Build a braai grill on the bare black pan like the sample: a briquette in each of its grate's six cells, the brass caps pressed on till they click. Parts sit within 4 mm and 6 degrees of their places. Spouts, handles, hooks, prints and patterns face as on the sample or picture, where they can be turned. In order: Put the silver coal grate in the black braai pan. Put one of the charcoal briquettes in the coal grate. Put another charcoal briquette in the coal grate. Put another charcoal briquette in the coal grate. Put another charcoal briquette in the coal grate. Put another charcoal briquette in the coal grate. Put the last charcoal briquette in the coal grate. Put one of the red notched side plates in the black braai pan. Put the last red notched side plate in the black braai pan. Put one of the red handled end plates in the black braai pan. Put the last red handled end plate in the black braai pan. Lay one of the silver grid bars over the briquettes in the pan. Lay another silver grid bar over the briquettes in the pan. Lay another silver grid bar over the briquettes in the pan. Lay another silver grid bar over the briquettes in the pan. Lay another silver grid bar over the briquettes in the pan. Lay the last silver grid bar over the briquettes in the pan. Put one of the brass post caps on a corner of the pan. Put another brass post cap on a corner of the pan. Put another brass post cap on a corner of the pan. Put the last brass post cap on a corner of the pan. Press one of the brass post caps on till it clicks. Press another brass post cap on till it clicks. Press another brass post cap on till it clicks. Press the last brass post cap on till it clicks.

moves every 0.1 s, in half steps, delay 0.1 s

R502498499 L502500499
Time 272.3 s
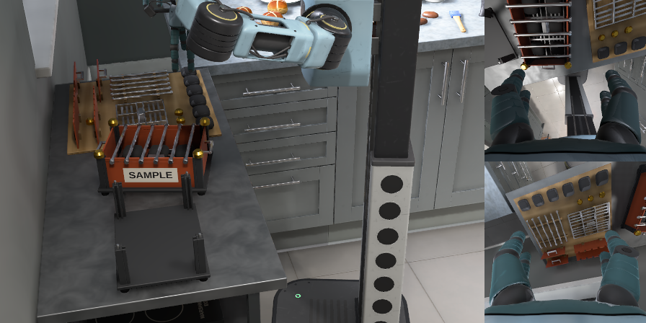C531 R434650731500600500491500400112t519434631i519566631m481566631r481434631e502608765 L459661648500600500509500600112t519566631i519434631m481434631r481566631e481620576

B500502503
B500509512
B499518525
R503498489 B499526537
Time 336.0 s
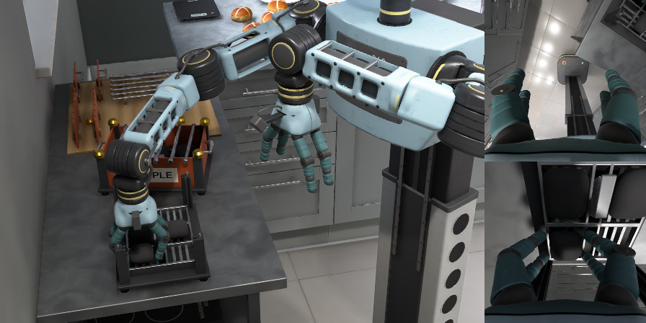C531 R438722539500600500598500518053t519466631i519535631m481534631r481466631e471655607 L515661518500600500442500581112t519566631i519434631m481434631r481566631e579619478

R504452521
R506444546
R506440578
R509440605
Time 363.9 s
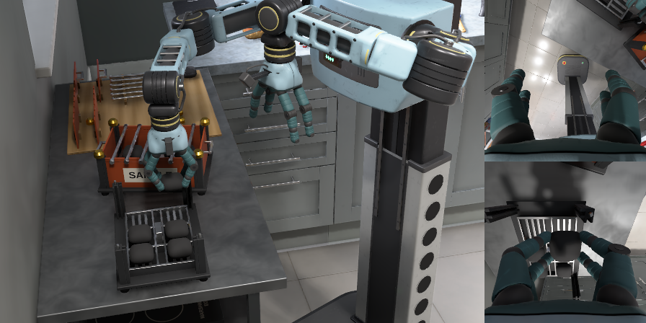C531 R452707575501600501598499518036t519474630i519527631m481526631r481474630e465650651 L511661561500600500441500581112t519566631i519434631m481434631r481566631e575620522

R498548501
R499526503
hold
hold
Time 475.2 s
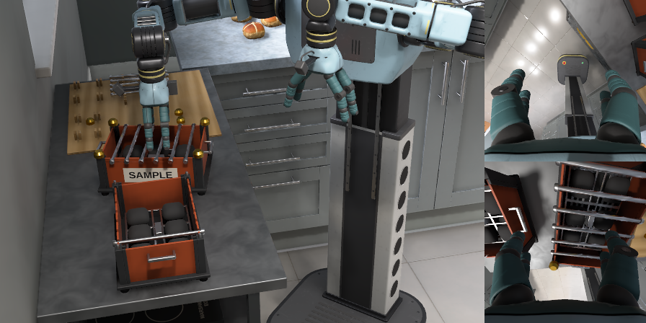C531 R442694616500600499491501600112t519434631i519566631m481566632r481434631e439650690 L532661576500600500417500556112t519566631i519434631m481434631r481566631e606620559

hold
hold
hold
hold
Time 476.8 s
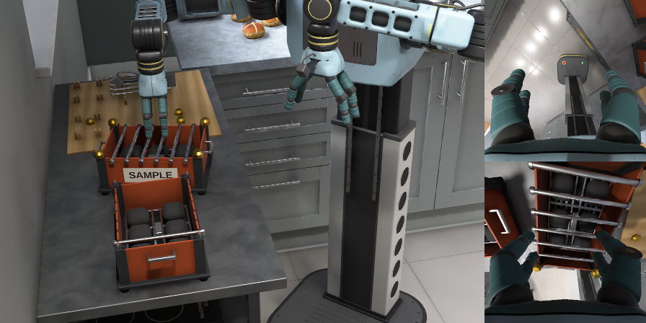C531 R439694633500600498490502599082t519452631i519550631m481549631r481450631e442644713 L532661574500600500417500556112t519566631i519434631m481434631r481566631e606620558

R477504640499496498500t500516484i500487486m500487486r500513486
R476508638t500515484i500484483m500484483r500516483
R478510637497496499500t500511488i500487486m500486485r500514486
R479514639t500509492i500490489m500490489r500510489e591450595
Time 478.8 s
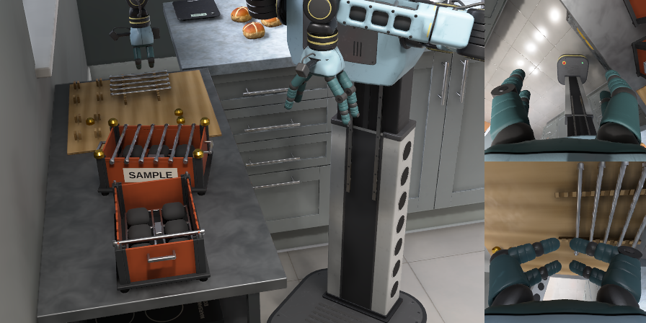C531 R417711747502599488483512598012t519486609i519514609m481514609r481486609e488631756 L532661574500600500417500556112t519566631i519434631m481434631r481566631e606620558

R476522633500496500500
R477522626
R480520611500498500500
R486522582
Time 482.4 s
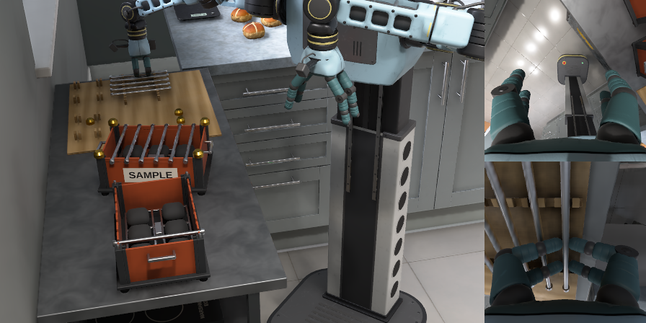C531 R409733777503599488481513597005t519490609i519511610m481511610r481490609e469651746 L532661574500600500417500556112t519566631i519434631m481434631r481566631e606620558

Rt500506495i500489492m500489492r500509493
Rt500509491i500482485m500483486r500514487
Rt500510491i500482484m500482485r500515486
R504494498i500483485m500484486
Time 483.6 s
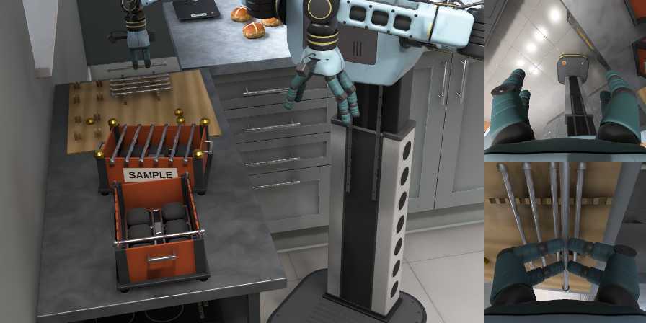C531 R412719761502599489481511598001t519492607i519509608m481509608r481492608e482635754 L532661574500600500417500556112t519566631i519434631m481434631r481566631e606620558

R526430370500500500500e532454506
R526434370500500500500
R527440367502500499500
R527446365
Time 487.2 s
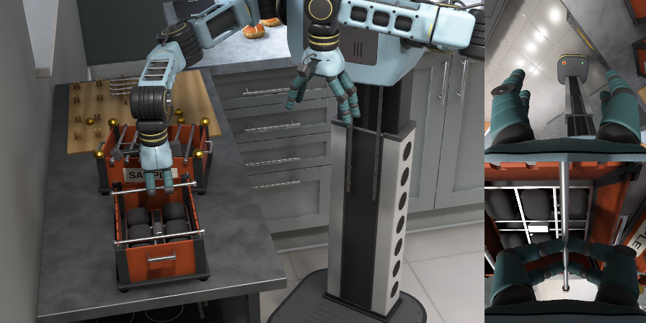C531 R446708570501600500483500598001t519492607i519509608m481509608r481492608e456654646 L532661574500600500417500556112t519566631i519434631m481434631r481566631e606619558

hold
hold
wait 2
R498498505
hold
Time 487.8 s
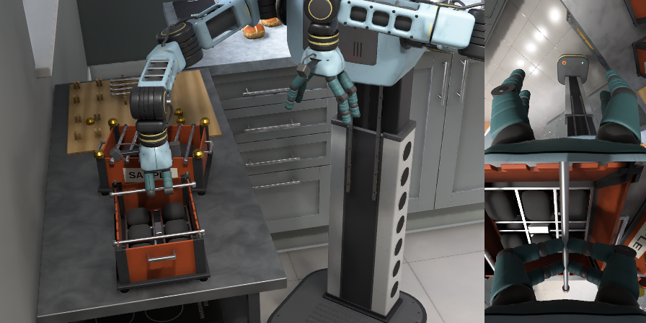C531 R446708570500600500483500598001t519492607i519509608m481509608r481492608e456654646 L532661574500600500417500556112t519566631i519434631m481434631r481566631e606619558

hold
hold
R500506504
R498516505499500503500
R497522504
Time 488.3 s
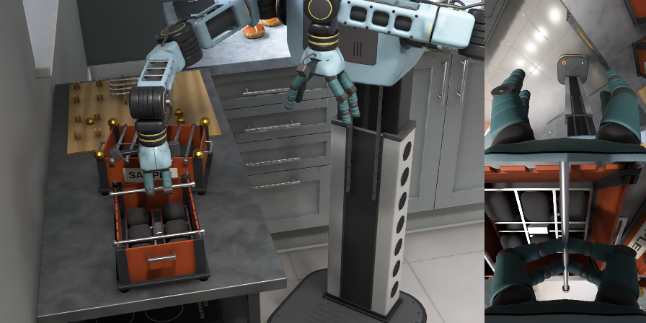C531 R445709570500600500483500598001t519492607i519509608m481509608r481492608e456654646 L532661574500600500417500556112t519566631i519434631m481434631r481566631e606619558

R497524504
R499522503
R502520504
hold
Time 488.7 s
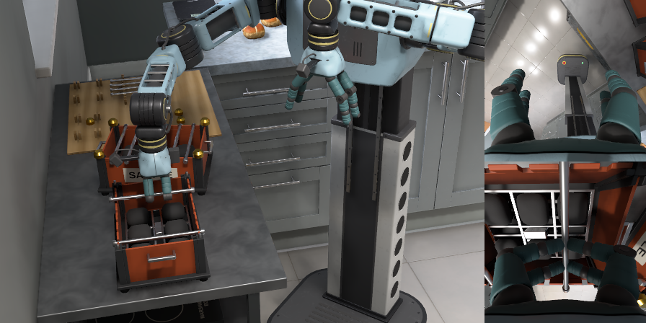C531 R445713570499600500483500598001t519492608i519509608m481509608r481492608e456656647 L532661574500600500417500556112t519566631i519434631m481434631r481566631e606619558

R502506504
hold
hold
hold
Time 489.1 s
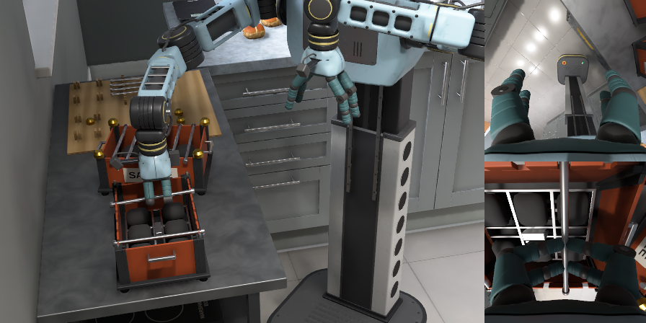C531 R445714570500600500483500598001t519492608i519509609m481509607r481492607e457656647 L532661574500600500417500556112t519566631i519434631m481434631r481566631e606619558

R502496504
R504490503
R504486503
R504484503
R504486503
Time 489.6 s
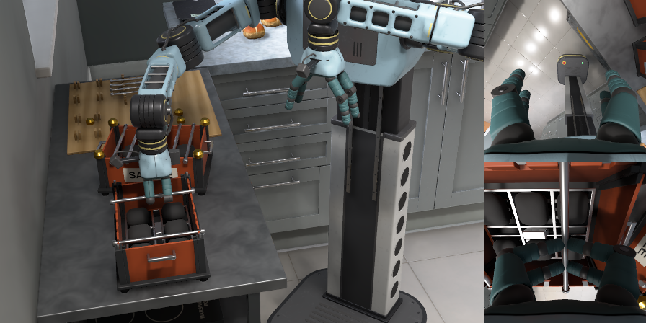C531 R445713570500600500483500598001t519492608i519509608m481509607r481492607e456656647 L532661574500600500417500556112t519566631i519434631m481434631r481566631e606619558

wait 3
Ri500484484m500485488
hold
R502502504
R502506504499500503500
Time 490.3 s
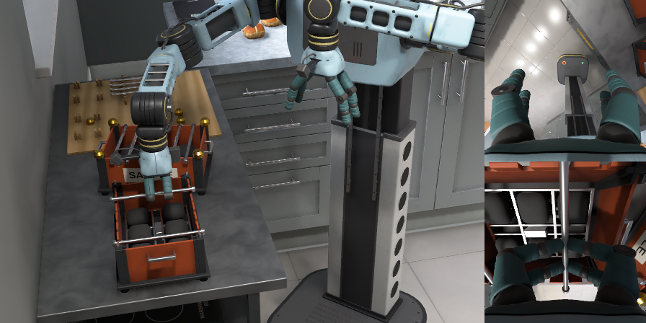C531 R445712570499600500483500598001t519492608i519509608m481509608r481492607e456655647 L532661574500600500417500556112t519566631i519434631m481434631r481566631e606619558

R502512504
R502514504
R502514504
hold
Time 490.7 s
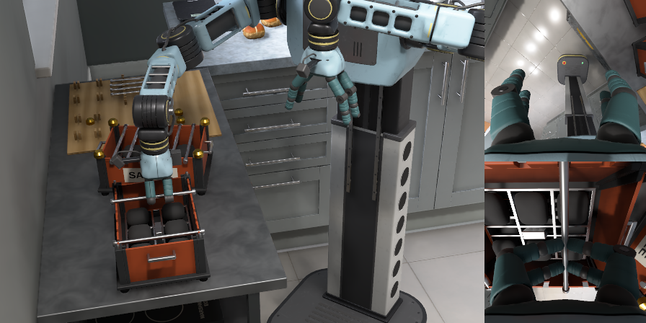C531 R445714570498600500483500598001t519492608i519509608m481509608r481492607e456656647 L532661574500600500417500556112t519566631i519434631m481434631r481566631e606619558

hold
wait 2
Rt500507495i500487488m500488491r500511492
Rt500502498i500495496m500496497r500504497
Rt500499500i500501500m500501500r500499500
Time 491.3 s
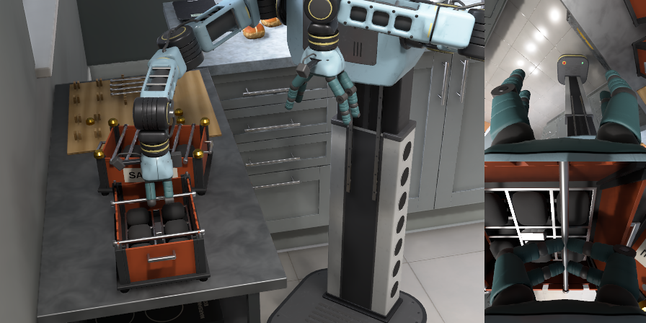C531 R445715570498600499483500598001t519491608i519509608m481509608r481492607e456656647 L532661574500600500417500556112t519566631i519434631m481434631r481566631e606619558

Rt500497500i500503500m500503500r500497500
Rt500497500i500504500m500503500r500497500
Rr500498499
hold
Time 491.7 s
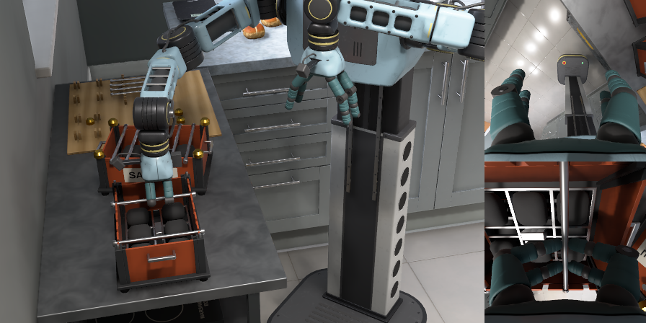C531 R445715570498600499483500598007t519489608i519512609m481512608r481489608e456656647 L532661574500600500417500556112t519566631i519434631m481434631r481566631e606619558

Rt500499500m500501500r500499500
R499496503t500498500i500501500m500501500r500498501
R500480504t500498501
R500464509
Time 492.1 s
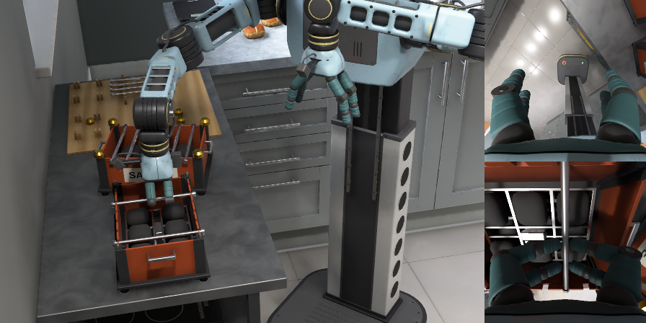C531 R445715570498600499483500598011t519486608i519514609m481513608r481487608e456656647 L532661574500600500417500556112t519566631i519434631m481434631r481566631e606619558

R498456530m500501501r500499501
R495458556
R487466590499500498500
R483472616
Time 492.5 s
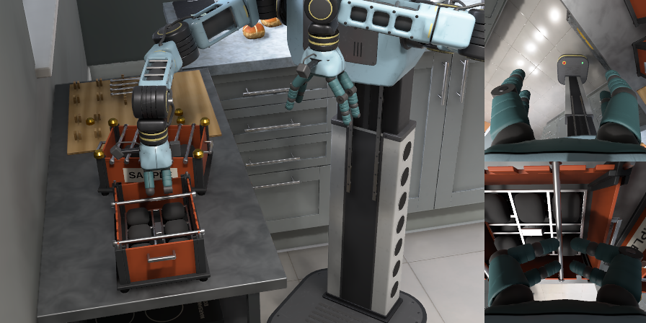C531 R445709574498600499483501598012t519486609i519514609m481514609r481486609e452655651 L532661574500600500417500556112t519566631i519434631m481434631r481566631e606619558

R480474632499500498500
R480476641499500498500
R480476641499500498500
R482478640499500498500
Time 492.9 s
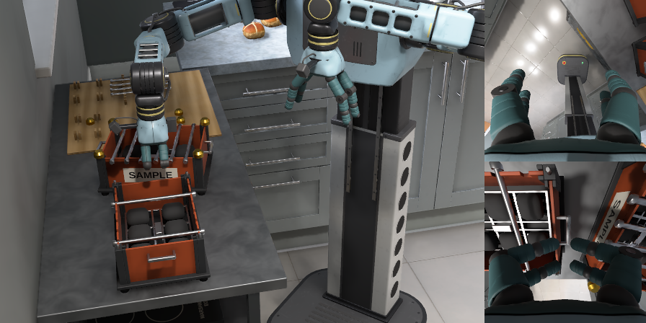C531 R441704594498600497483502598012t519486609i519514609m481514609r481486609e442654672 L532661574500600500417500556112t519566631i519434631m481434631r481566631e606619558

R482480640
R483482641501500497500
R481486642501500497500
R481488642499500498500
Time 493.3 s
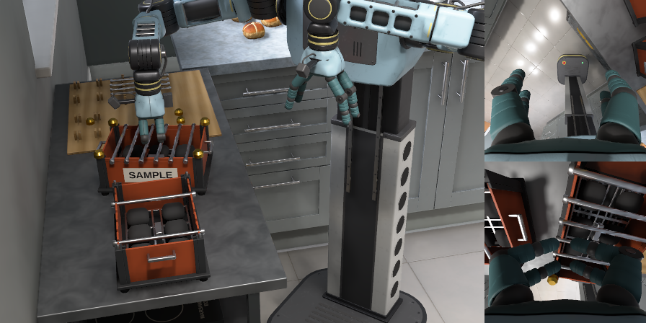C531 R437701619499600496483504598012t519486609i519514609m481514609r481486609e440649701 L532661574500600500417500556112t519566631i519434631m481434631r481566631e606619558

R481492642
R480494641499498498500
R480498641
R481500642
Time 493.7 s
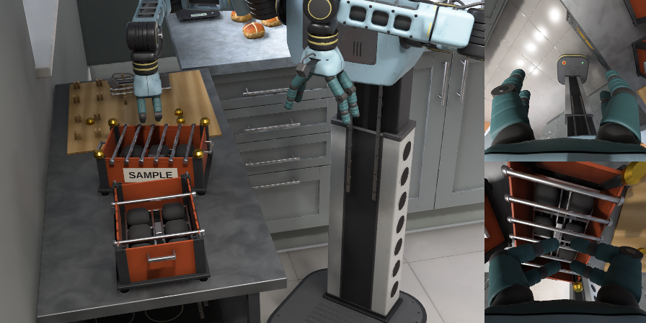C531 R434700640499600495482505598012t519486609i519514609m481514609r481486609e445643719 L532661574500600500417500556112t519566631i519434631m481434631r481566631e606619558

R483504641499500498500e580440603
R482506640
R482510640499500498500
R482514640499500498500
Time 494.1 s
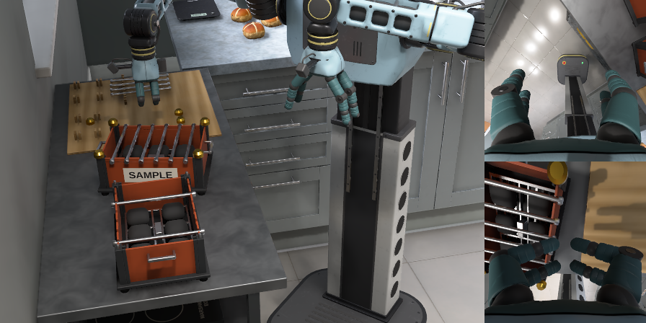C531 R430701666500600493482507598012t519486609i519514609m481514609r481486609e461630740 L532661574500600500417500556112t519566631i519434631m481434631r481566631e606619558

R482518637499500498500
R482522637499500498500
R482524637e570480536
R482526637497500499500e562490529
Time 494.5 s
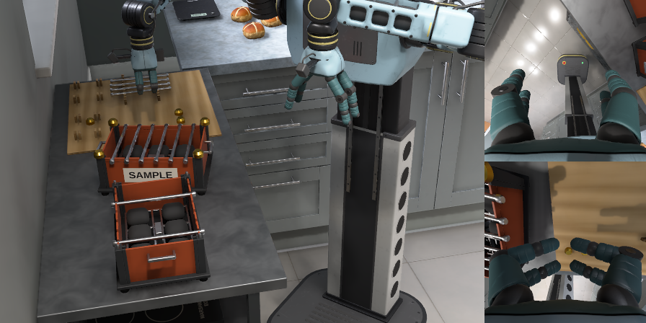C531 R426704689501600492482508598012t519486609i519514609m481514609r481486609e475624749 L532661574500600500417500556112t519566631i519434631m481434631r481566631e606619558

R482528637e556496525
R482528635e547502521
R482528637500500500500
R482528635500500500500
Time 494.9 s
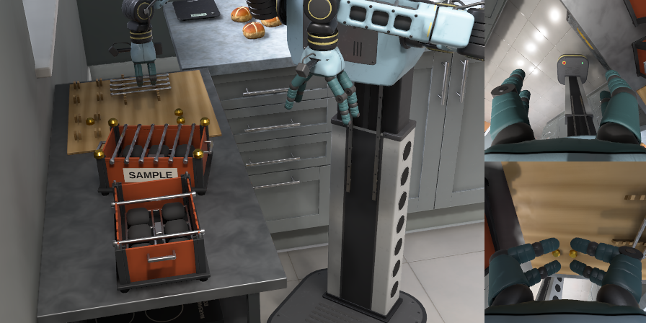C531 R422709711501599490482510598012t519486609i519514609m481514609r481486609e483624753 L532661574500600500417500556112t519566631i519434631m481434631r481566631e606619558

R482528637
R482528637500498500500
R482528637
R482528635498500501500e496536506
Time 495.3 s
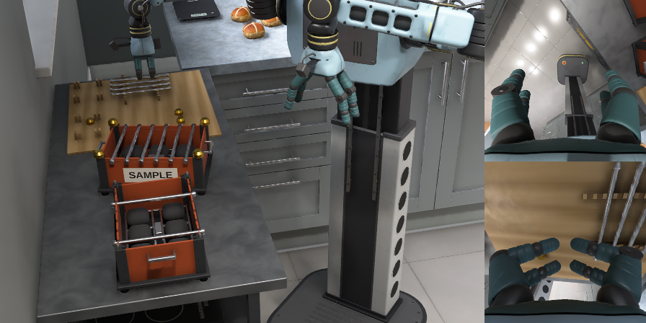C531 R419714734502599489482511598012t519486609i519514609m481514609r481486609e486627754 L532661574500600500417500556112t519566631i519434631m481434631r481566631e606620558

R483528634498500501500e488540504
R482528633e479544499
R485526624500500500500e469548496
R485524611
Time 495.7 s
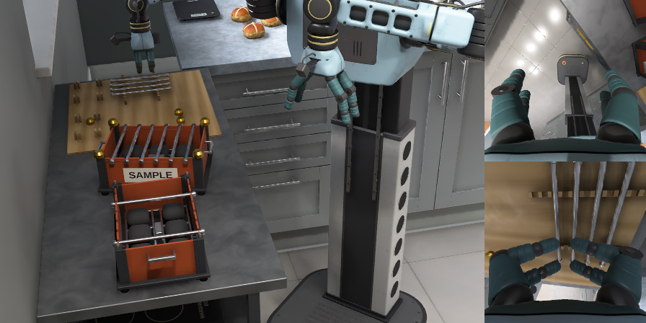C531 R415719756502599487482513597012t519486609i519514609m481514609r481486609e483634754 L532661574500600500417500556112t519566631i519434631m481434631r481566631e606620558

R489526580
R492526551
R497518524
R498508510502498499500
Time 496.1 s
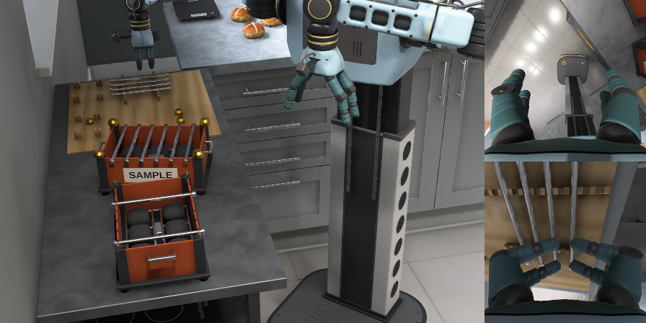C531 R413724770502599487482513597012t519486609i519514609m481514609r481486609e479640753 L532661574500600500417500556112t519566631i519434631m481434631r481566631e606620558

R501502502
hold
hold
hold
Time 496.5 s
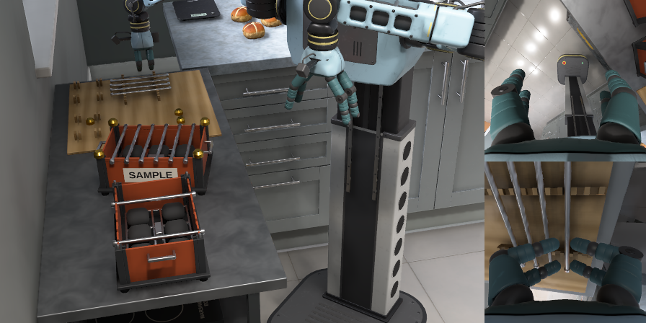C531 R413724770503599487481513597012t519486609i519514609m481514609r481486609e478640753 L532661574500600500417500556112t519566631i519434631m481434631r481566631e606620558

hold
R504498498
hold
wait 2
R496508497
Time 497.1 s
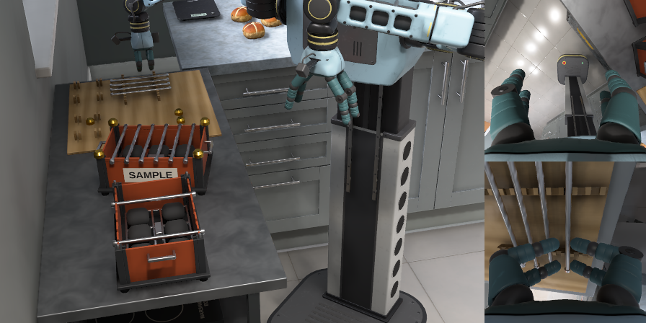C531 R413724770503599487481513597012t519486609i519514609m481514609r481486609e478640753 L532661574500600500417500556112t519566631i519434631m481434631r481566631e606619558

R488518495
R488528495
R492534497
R497534499
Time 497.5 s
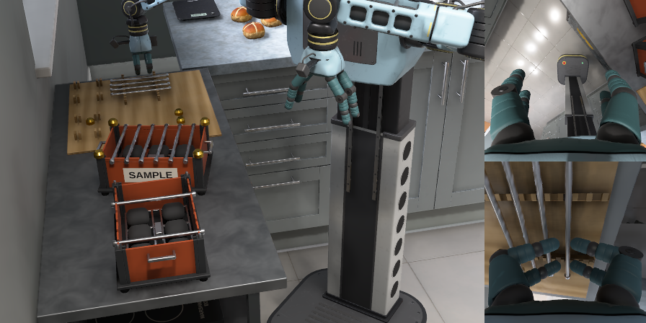C531 R411728769503599487481513597012t519486609i519514609m481514609r481486609e476642752 L532661574500600500417500556112t519566631i519434631m481434631r481566631e606619558

R502530499
R502518499
R503508501
hold
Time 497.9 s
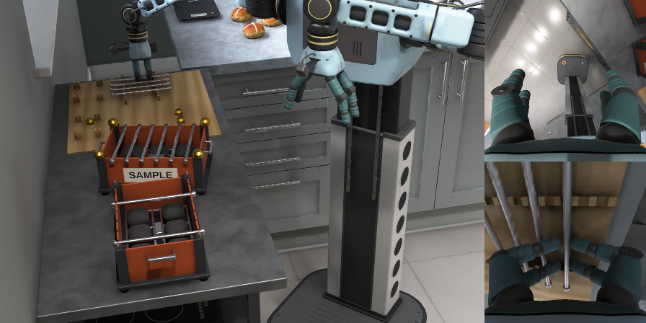C531 R411733769503599487481513597012t519486609i519514609m481514609r481486609e474645750 L532661574500600500417500556112t519566631i519434631m481434631r481566631e606620558

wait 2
Rt500505500i500495500m500495500r500505500
hold
Rt500505500i500495500m500495500
Rt500505500m500495500r500505500
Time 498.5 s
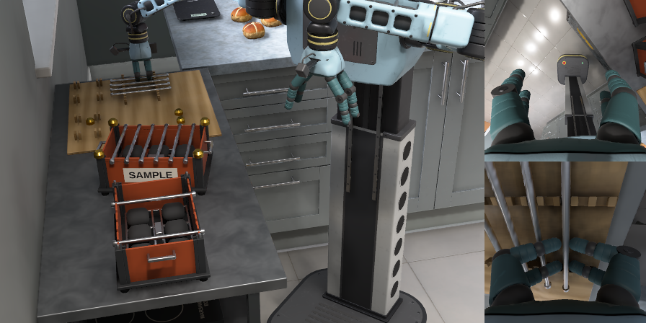C531 R411733769503599487481513597006t519489609i519511609m481511609r481489609e474645750 L532661574500600500417500556112t519566631i519434631m481434631r481566631e606619558

Rt500504497i500494496m500493495r500506496
Rt500508493i500487489m500487489r500512490
Rt500510489i500483483m500483482r500516484
Rt500510491i500484485m500484484
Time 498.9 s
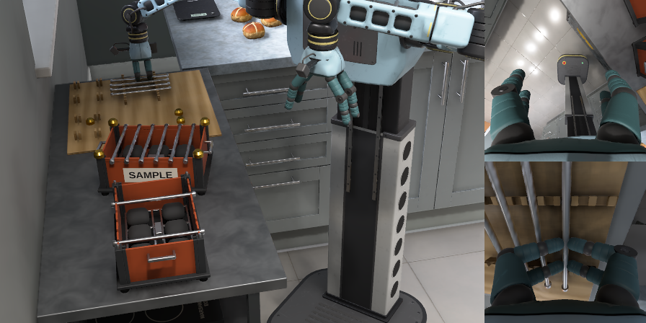C531 R411733769503599487481513597001t519492608i519509608m481509609r481491608e474645750 L532661574500600500417500556112t519566631i519434631m481434631r481566631e606619558

R504488498t500509492m500485486r500515487
R504472495t500507495i500488490m500488490r500512490
R507456478i500487490m500487490r500513490
R512450453501502502500
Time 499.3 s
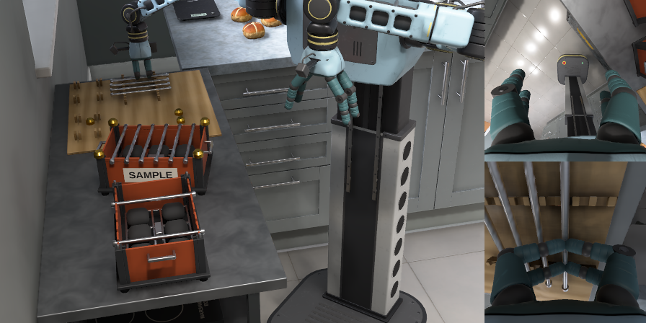C531 R411730769503599487481513597000t519493606i519507606m481507607r481493607e475642751 L532661574500600500417500556112t519566631i519434631m481434631r481566631e606619558

R516448422
R521446395503500501500e541446515
R522446376503500501500
R525446368503500501500t500508494m500487489r500513488
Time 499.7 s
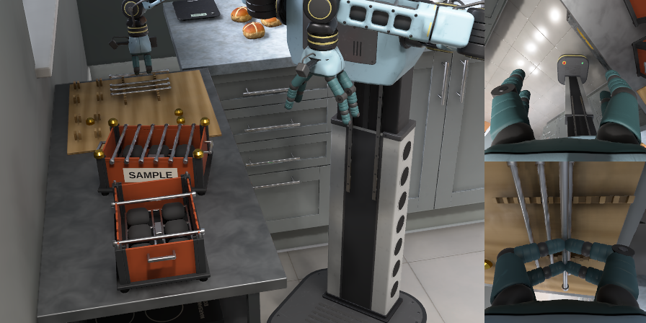C531 R413722756502599489482511598000t519493607i519507607m481507607r481493607e482633754 L532661574500600500417500556112t519566631i519434631m481434631r481566631e606619558

R526446366503500501500
R526446366503500501500
R526448366
R527448365502500499500e494476492
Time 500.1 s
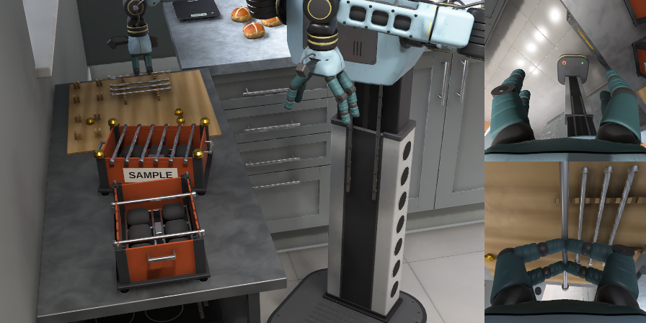C531 R417714737501600492482508598000t519493607i519507607m481507607r481493607e484627754 L532661574500600500417500556112t519566631i519434631m481434631r481566631e606619558

R527448365502500499500e489484492
R526446366503500501500
R526446366
R526446366503500501500
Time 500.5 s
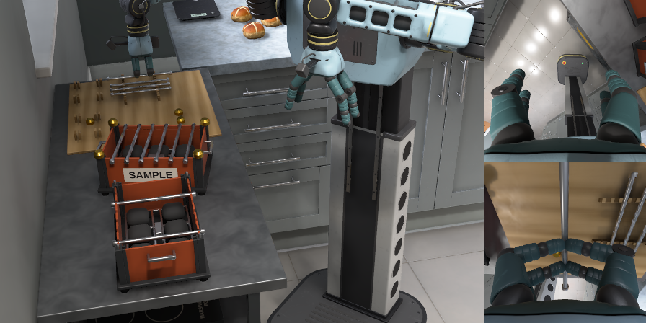C531 R421706714501600494482506598000t519493607i519507607m481507607r481493607e482623752 L532661574500600500417500556112t519566631i519434631m481434631r481566631e606619558

R525448364
R526452366
R526456363502502499500e428524465
R526462363503502501500e417534452
